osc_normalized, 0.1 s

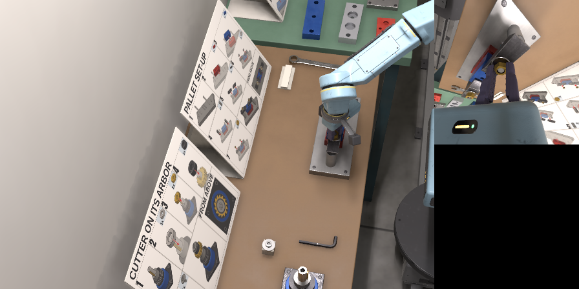R 467 224 112, 1 0 -100, 61 79 0, 18. Base. Camera 419 1350 1617, 19 -56 -81, -97 -22 -7

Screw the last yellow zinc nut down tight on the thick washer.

[0.006, -0.012, 0.000, 0.005, 0.003, -0.322, 1.00, 0.000, 0.000, 0.000]
